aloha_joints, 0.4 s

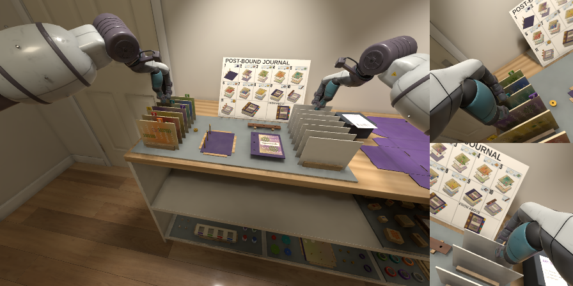R joints 111 45 -55 82 -118 72 -146, 955 -291 130, 5 17 -98, 100 -1 5, 0, tips 22 48 153, 30 67 154, 6 68 154. L joints 125 62 -73 105 63 -72 44, 837 327 172, 13 0 -99, -99 0 -13, 13, tips 22 -41 153, 30 -74 154, 6 -75 155. Torso joints 272. Base. Camera 265 16 414, 78 15 -61, 18 -98 0
[2.180, 1.074, -1.280, 1.827, 1.096, -1.257, 0.769, 0.11, 0.022, -0.041, 0.153, 0.030, -0.074, 0.154, 0.006, -0.075, 0.155, 1.944, 0.786, -0.964, 1.425, -2.056, 1.262, -2.556, 0.00, 0.022, 0.048, 0.153, 0.030, 0.067, 0.154, 0.006, 0.068, 0.154, 0.272, 0.000, 0.000, 0.000]

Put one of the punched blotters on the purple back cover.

[2.180, 1.074, -1.280, 1.827, 1.096, -1.257, 0.769, 0.11, 0.022, -0.041, 0.153, 0.030, -0.075, 0.155, 0.006, -0.074, 0.155, 2.037, 0.761, -0.951, 1.387, -2.024, 1.346, -2.576, 0.00, 0.023, 0.061, 0.149, 0.030, 0.061, 0.152, 0.006, 0.065, 0.153, 0.272, 0.000, 0.000, 0.000]
